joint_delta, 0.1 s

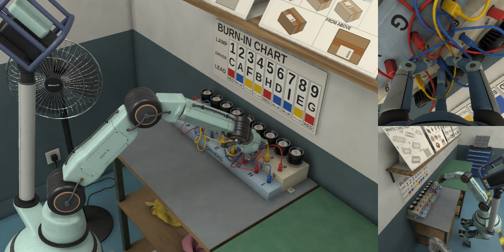R joints 21 29 79 51 38 -78, 678 -142 94, 61 22 -76, 69 32 65, 21, tips 0 -18 147, 16 10 146, -16 10 147. Torso joints 119. Base. Camera -354 -1086 1161, 49 65 -57, 80 -60 0

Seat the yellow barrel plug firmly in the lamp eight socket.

R501495502498502503501t500499500i501501500m499501500 B500500500
